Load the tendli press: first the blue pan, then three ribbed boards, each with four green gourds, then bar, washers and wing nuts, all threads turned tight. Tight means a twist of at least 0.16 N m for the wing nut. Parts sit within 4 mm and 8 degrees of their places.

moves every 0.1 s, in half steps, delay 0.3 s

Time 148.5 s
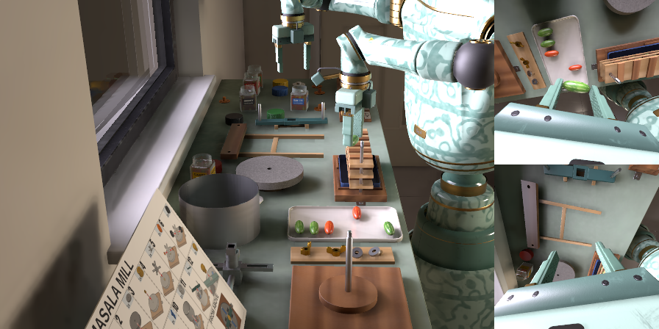C523 R528633729500600500596500529071e556591794 L555644613500600500556500583051e603585559

L524504582500578500500
L522510575500580500500
L519530563500566500500
L515558551500542500500
L510570534501520498500
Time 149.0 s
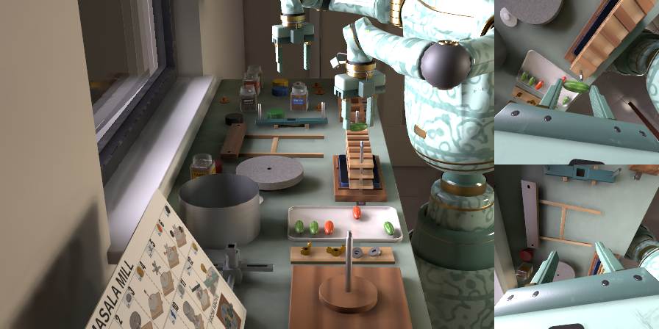C523 R528633729500600500596500529071e556591794 L561644633500600499595500532051e591588569

L504562517502508501500
L501540503
R502498501
hold
hold
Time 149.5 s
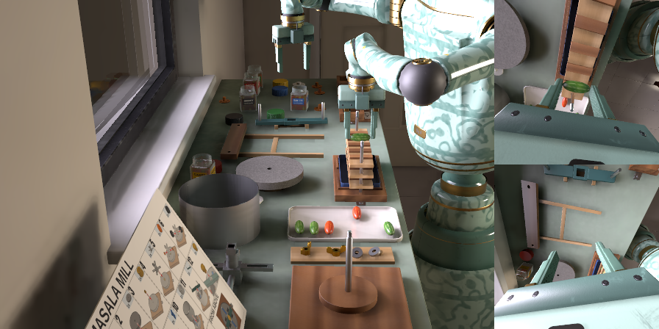C523 R528633729500600500596500529071e556591794 L564657647500600499599500490051e584600577

hold
L502514501501496498500
L502528501501494496500
L503530499
L501524498
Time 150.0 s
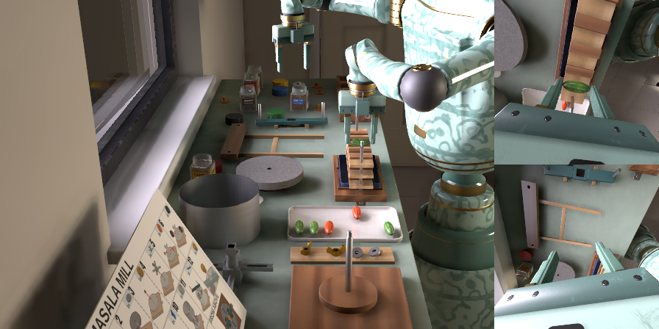C523 R528633729500600500596500529071e556591794 L565660647500600500599500490051e585602577

L502514501
hold
hold
hold
L502502501502500501510
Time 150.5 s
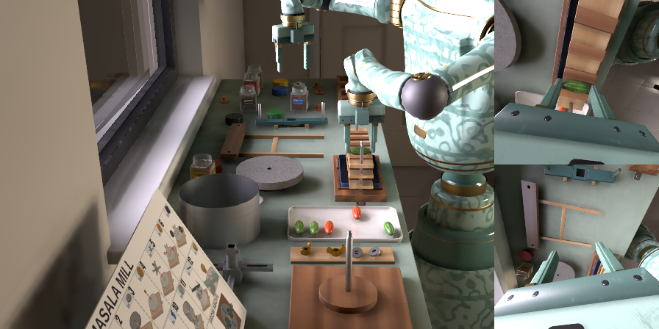C523 R528633729500600500596500529071e556591794 L565666647501600500600499492052e585606577

hold
L500502500500500500500
L500498500
hold
hold
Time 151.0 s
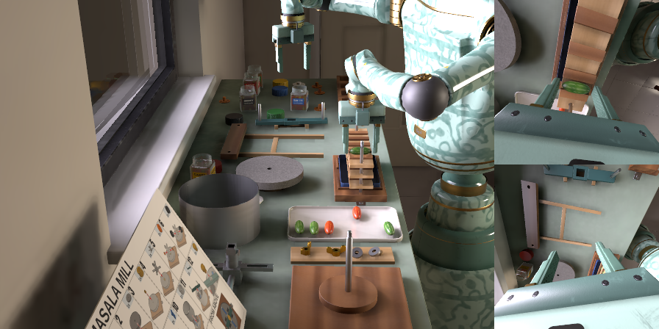C523 R528633729500600500596500529071e556591794 L565666647501600501600499492061e586607577

hold
L500482500e499494497
L501460498e497476497
L502432494e497450492
L504416484500494500500e503434486
L507436460500468500500
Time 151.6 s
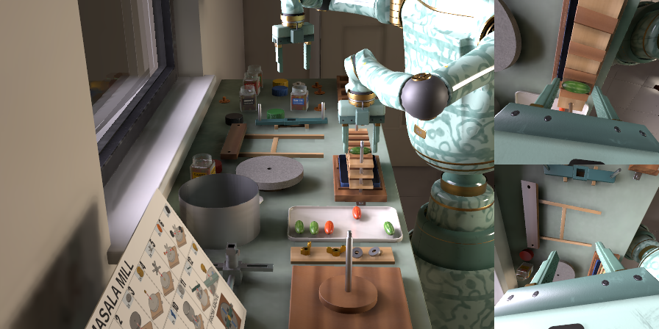C523 R528633729500600500596500529071e556592794 L565666647501600501600499492061e585606577

L511470432498440499500
L516492414499426497500
L516498410501424498500
L515500407500424500500
L515500407498424499500
